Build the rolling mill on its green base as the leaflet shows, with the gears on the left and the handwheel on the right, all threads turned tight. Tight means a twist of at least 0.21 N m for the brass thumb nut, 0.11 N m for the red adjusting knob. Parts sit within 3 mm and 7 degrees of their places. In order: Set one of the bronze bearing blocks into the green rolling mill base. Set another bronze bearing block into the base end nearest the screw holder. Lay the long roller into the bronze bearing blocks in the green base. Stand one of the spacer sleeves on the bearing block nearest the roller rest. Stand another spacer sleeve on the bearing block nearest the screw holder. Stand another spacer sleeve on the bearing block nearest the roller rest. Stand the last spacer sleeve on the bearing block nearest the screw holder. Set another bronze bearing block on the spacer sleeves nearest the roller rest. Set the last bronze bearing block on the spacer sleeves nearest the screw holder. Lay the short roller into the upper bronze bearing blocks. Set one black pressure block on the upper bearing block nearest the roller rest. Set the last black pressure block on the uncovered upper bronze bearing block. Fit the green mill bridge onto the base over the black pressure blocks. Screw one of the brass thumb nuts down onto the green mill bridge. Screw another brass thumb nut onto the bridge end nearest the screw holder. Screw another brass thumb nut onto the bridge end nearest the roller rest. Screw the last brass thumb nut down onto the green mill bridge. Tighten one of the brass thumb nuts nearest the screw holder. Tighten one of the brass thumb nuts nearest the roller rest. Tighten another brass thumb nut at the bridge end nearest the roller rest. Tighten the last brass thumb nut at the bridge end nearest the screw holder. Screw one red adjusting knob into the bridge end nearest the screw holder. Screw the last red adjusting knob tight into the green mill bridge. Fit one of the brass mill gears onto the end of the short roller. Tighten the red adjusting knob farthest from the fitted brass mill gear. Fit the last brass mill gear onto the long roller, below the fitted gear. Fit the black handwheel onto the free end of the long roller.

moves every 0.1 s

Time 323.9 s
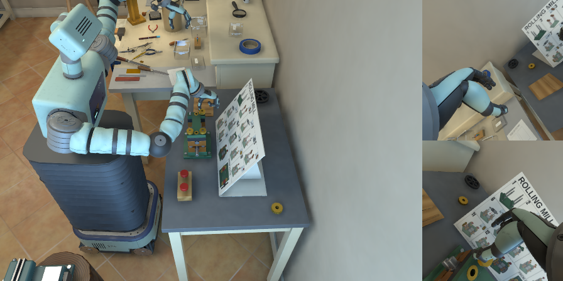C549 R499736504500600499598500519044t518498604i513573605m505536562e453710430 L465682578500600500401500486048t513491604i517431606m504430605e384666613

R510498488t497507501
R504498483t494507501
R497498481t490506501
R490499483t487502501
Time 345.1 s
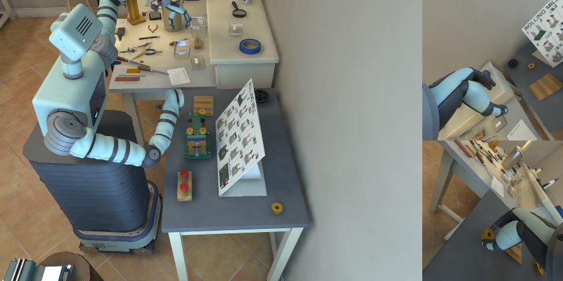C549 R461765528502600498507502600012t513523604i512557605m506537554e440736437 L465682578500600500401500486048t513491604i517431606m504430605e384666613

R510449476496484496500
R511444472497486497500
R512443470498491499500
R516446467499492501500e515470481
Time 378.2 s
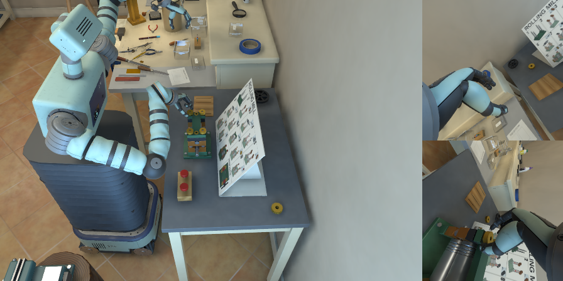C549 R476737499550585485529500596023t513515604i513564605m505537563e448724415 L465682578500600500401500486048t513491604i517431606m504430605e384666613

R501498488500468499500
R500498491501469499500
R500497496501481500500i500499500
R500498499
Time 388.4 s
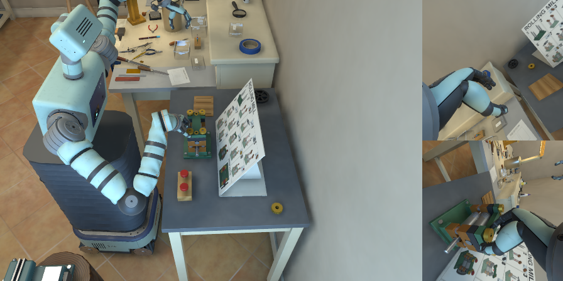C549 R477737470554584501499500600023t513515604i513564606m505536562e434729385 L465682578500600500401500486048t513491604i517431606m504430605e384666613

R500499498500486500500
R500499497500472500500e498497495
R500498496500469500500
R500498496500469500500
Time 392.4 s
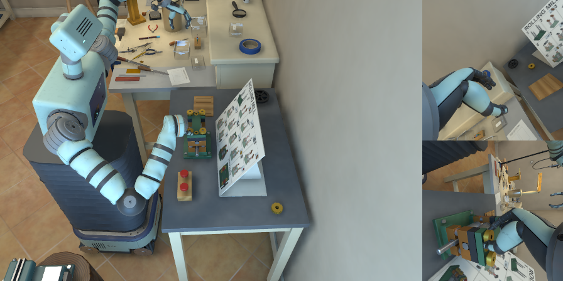C549 R477737471549585520462500592012t508522604i515554605m505537553e434726383 L465682578500600500401500486048t513491604i517431606m504430605e384666613

hold
hold
Rt513537481
R500498498500502499500e500503502
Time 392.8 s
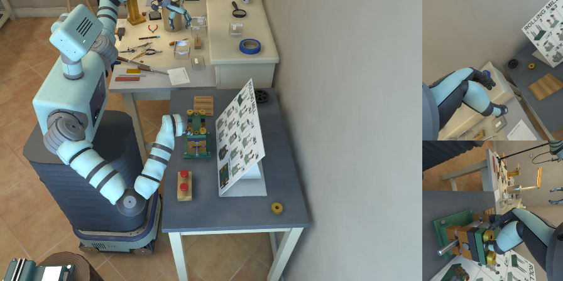C549 R477737471549585518467499594012t508522604i515554605m505538553e434726382 L465682578500600500401500486048t513491604i517431606m504430605e384666613

R499498499499509499500e499504502
R499498499499515499500
R500498499500511499500
hold
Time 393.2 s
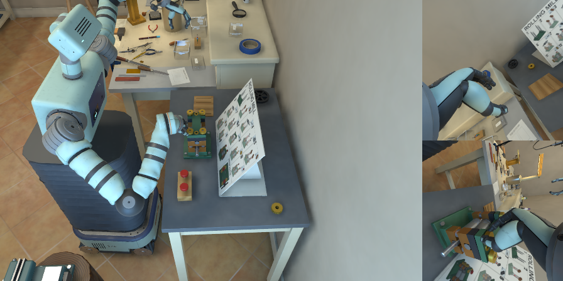C549 R475737471552585511480500598001t521531601i514552604m505537553e433727383 L464682577500600500401500486048t513491604i517431606m504430605e384666613

Rt496526487
hold
Rt496509496i506469481
Ri506471482
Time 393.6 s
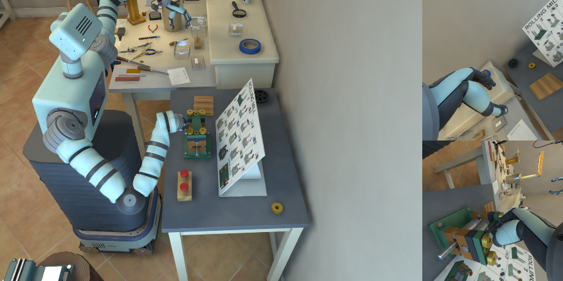C549 R476737472552585511481500598000t522549594i514547603m505537553e434727383 L465682579500600500401500486048t513491604i517431606m504430605e385666613

Ri506470482
R500499498500500500500t496509495
Ri507469480
Ri507471481
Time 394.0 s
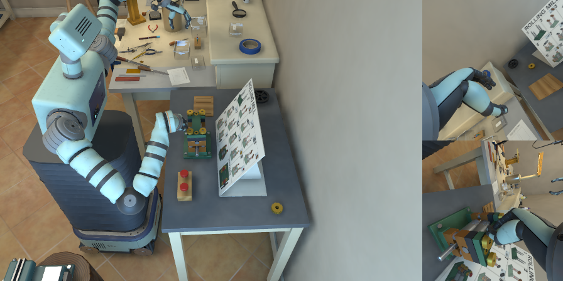C549 R475737473552585511481499598000t522548595i514545603m505537553e434727384 L465682578500600500401500486048t513491604i517431606m504430605e385666613

hold
Rt496510494i507471481
R499499498500500500500t496509493i506472482
Rt496509492
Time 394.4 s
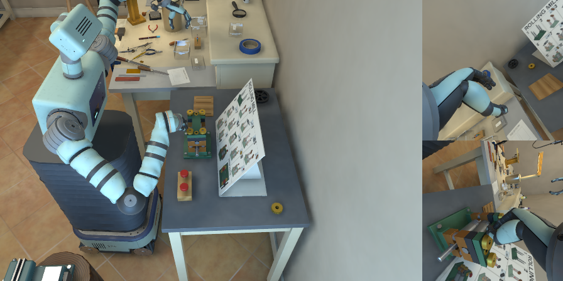C549 R475737473551585511481499598000t522549596i514543603m505537553e434727384 L465682578500600500401500486048t513491604i517431606m504430605e385666613

hold
Ri505474483
Rt497508493i504475484
Rt495497500i501488494m500500502
Rt495477506i498510503m500499504
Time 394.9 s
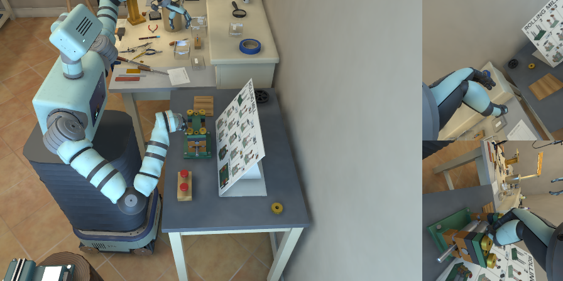C549 R475737473551585511481499598000t524546595i517542603m505537553e434727384 L465682578500600500401500486048t513491604i517431606m504430605e384666613

Rt492468507i494523505m500499508
Rt490471506i491525505m500500507
Rt493479504m500500505
Rt493487503i498505500
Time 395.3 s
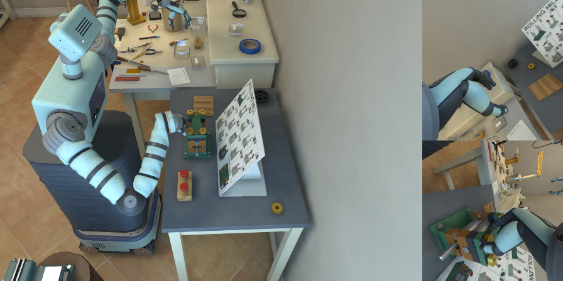C549 R475737472551585511481499598019t519519601i512564608m505537561e434727384 L465682577500600500401500486048t513491604i517431606m504430605e384666613

Rt494495502
Rt497500501
Rt499503501
hold
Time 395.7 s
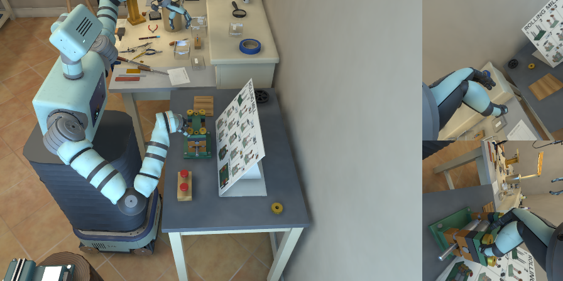C549 R475737472551585511481499598027t513512604i511566608m505536562e434727384 L465682578500600500401500486048t513491604i517431606m504430605e384666613

hold
Rt500502500
Rt500503500
hold
Rt500503500
Rt500503500
hold
Rt500504500
hold
hold
Rt499504500
hold
hold
hold
hold
hold
hold
hold
hold
Rt500505500
Rt500505499
hold
hold
hold
hold
hold
hold
hold
hold
hold
hold
hold
Rt499504500
hold
hold
hold
hold
Rt499505499
hold
hold
hold
hold
hold
hold
hold
hold
hold
hold
hold
Rt500504499
hold
hold
hold
hold
hold
hold
hold
Rt499505500
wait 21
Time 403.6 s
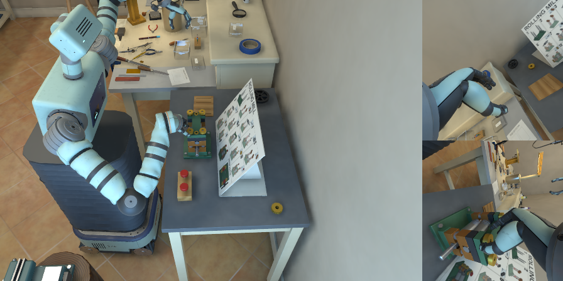C549 R475737472551585511481499598024t513515605i511566608m505536562e434727384 L465682577500600500401500486048t513491604i517431606m504430605e384666613

R503483497499501499500
R509470495
R520477497500502500500t500502500
R529491499500503500500t501497500
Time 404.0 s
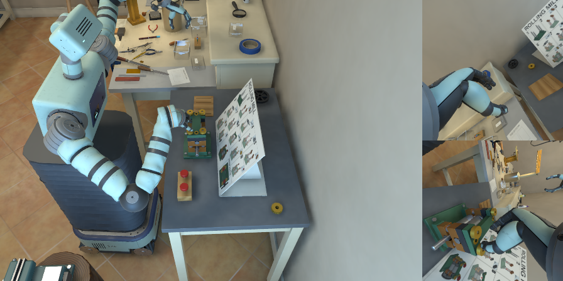C549 R479729471552585509482500598020t512519604i511566608m505536562e438720384 L465682578500600500401500486048t513491604i517431606m504430605e384666613

R527498500500503500500
R520500500500503499500t500497500
R510502500t500498500
R502503499500501499500
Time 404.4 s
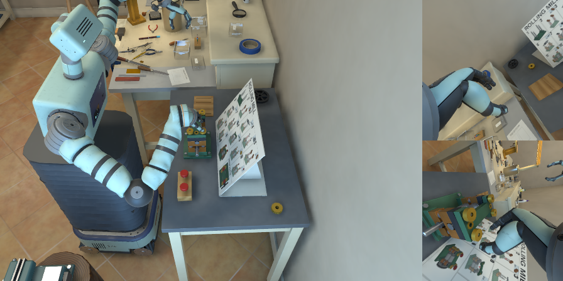C549 R490730471552585507487500599023t513516604i511566608m505536562e440720387 L465682578500600500401500486048t513491604i517431606m504430605e384666613

R499502499
hold
hold
hold
hold
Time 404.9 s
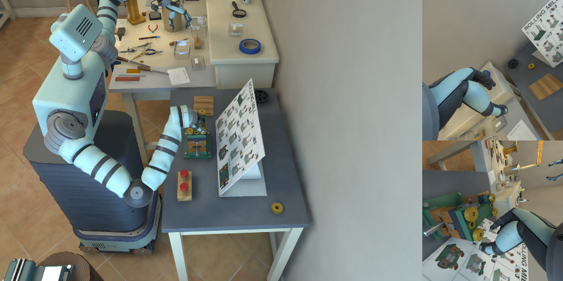C549 R490730471553585507487500599024t513515604i511566608m505536562e440721387 L465682578500600500401500486048t513491604i517431606m504430605e384666613

R499498499
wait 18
R499508499
R499516498e494515502
R499513499
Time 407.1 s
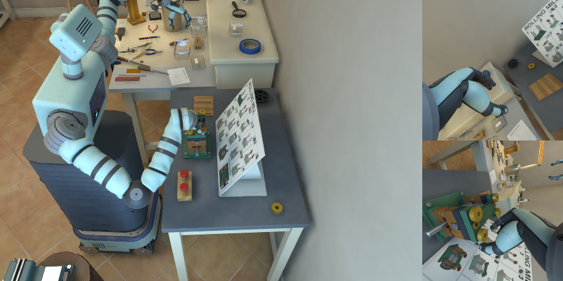C549 R490734471553585507487500599024t513515604i511566608m505536562e439724388 L465682578500600500401500486048t513491604i517431606m504430605e384666613

R499508499
hold
hold
hold
hold
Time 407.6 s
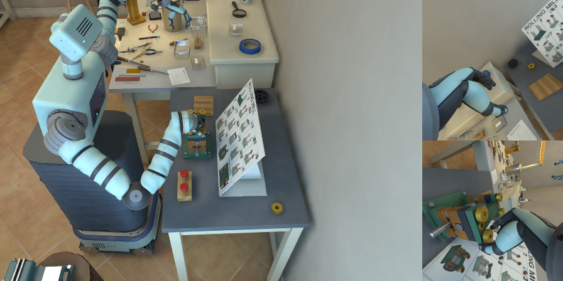C549 R490737471553585507487500599024t513515604i511566608m505536562e438725388 L465682578500600500401500486048t513491604i517431606m504430605e384666613

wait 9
Rt500505500i500515497
hold
Ri500511498
Rt500504500i500502500
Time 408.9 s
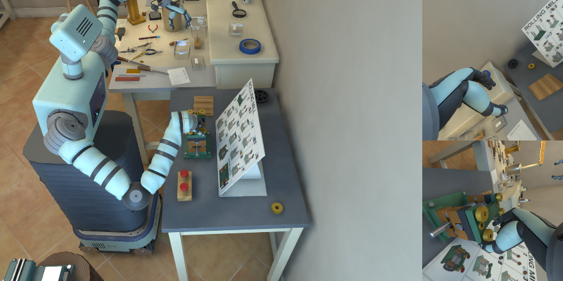C549 R490737471553585507487500599026t513519604i511578606m505536562e438725388 L465682578500600500401500486048t513491604i517431606m504430605e384666613

Ri501498501
Rt500503500i501498501
Rt500498500i501500500
hold
hold
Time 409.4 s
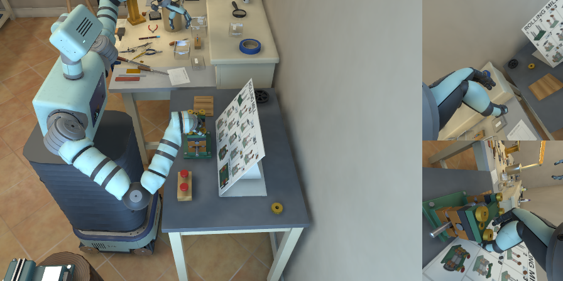C549 R490737471553585507487500599026t513519604i512579606m505536562e438725388 L465682578500600500401500486048t513491604i517431606m504430605e384666613

Rt500498500i501499499
hold
Ri500498499
Rt500498500i500496500
Ri500495500
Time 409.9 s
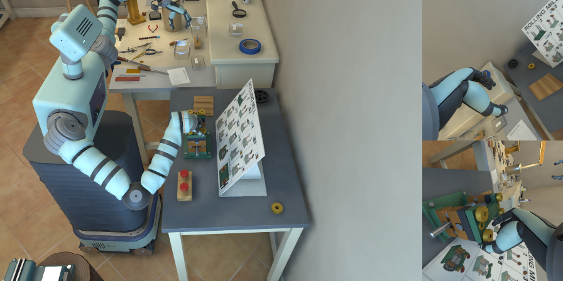C549 R490737471553585507487500599026t513518604i513576605m505536562e438725388 L465682578500600500401500486048t513491604i517431606m504430605e384666613

Ri500495500
Rt500499500i500495500
Rt500499500i500495500
Ri500495500
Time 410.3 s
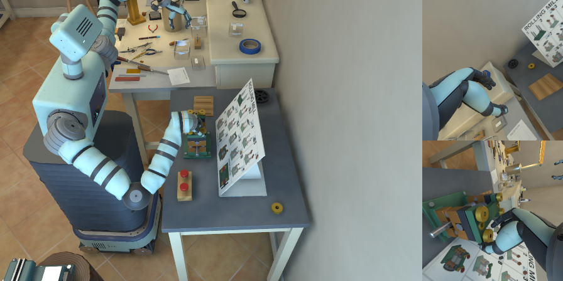C549 R490737471553585507487500599024t512516604i513569605m505536562e438725388 L465682578500600500401500486048t513491604i517431606m504430605e384666613

Rt500499500i500495500
Ri500495500
Ri500495500
Ri500495500
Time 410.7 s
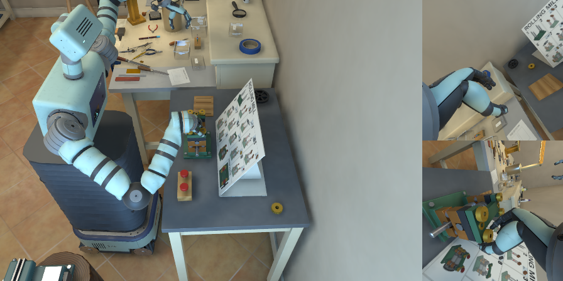C549 R490737471553585507487500599022t512515604i513564605m505536562e438725388 L465682578500600500401500486048t513491604i517431606m504430605e384666613

Ri500495500
Ri500495500
Ri500495500
Ri500499500
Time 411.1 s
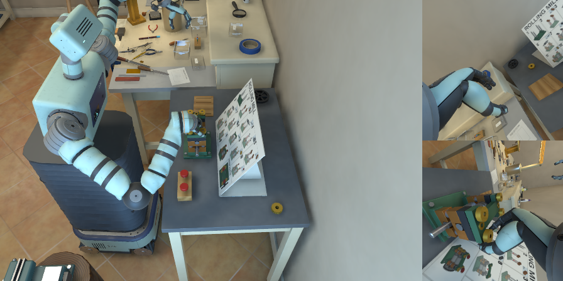C549 R490737471553585507487500599020t512515604i513558606m505536562e438725388 L465682578500600500401500486048t513491604i517431606m504430605e384666613

Rt501509499i501491498m500500499
Rt502523494i503479492m500500498
Rt503534487i505468484m500500497
Rt504534484i506466481m500500497
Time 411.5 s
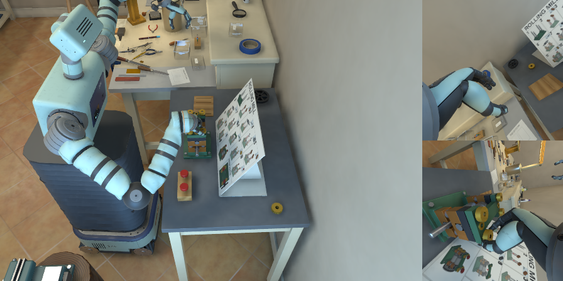C549 R490737471553585507487500599012t512522604i514555605m505536560e438725388 L465682578500600500401500486048t513491604i517431606m504430605e384666613

Rt505535484i506465481m500500497
Rt505534484m500500497
hold
Rm500500497
hold
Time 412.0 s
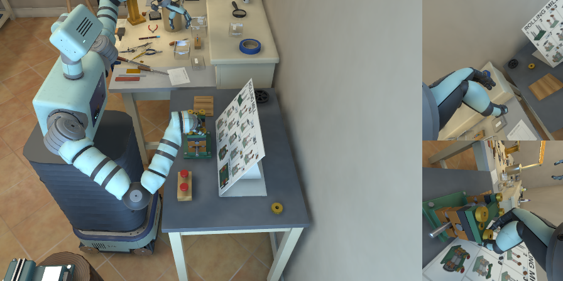C549 R490737471553585507487500599011t512522604i513555605m505536556e438725388 L465682578500600500401500486048t513491604i517431606m504430605e384666613

R499499499500504500500
R499499499500511500500m500501498
R499498500500517500500
R499498500500519500500
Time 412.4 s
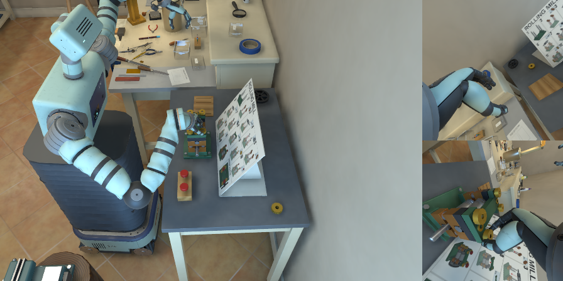C549 R490737471553585497506500600011t513523604i513556605m505537553e438725388 L465682578500600500401500486048t513491604i517431606m504430605e384666613

R499499500500519500500
R499499500500518500500e503504511
R499498500500515499500
hold
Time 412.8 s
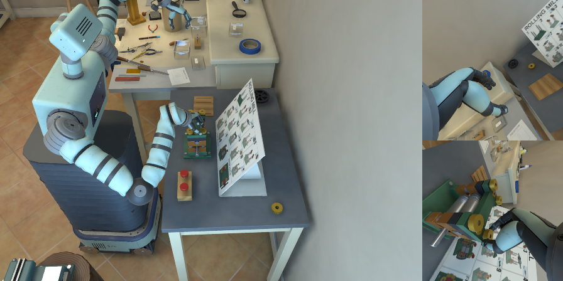C549 R490737472551585484529500596011t513523604i513556605m505537553e440726392 L465682578500600500401500486048t513491604i517431606m504430605e384666613

hold
hold
R499499499500508500500
R499499500500516500500
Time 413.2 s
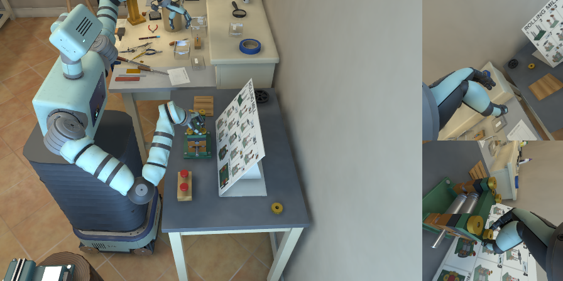C549 R490737472550585482534500594011t513523604i513556605m505537553e440726393 L465682578500600500401500486048t513491604i517431606m504430605e384666613

R499499500500518500500
R500498500500517500500
R499498499500511500500
hold
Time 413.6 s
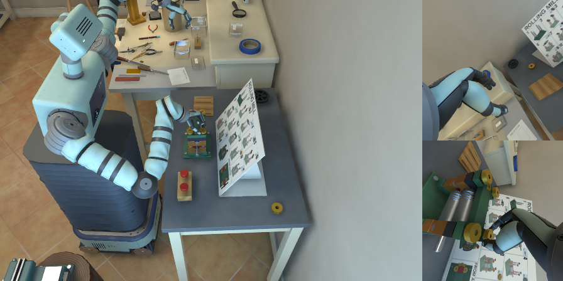C549 R490737472544585471555500584011t512523604i513556605m505537553e443726399 L465682578500600500401500486048t513491604i517431606m504430605e384666613

hold
hold
R499499499500508500500
R500499500500515500500
R499498499500510500500
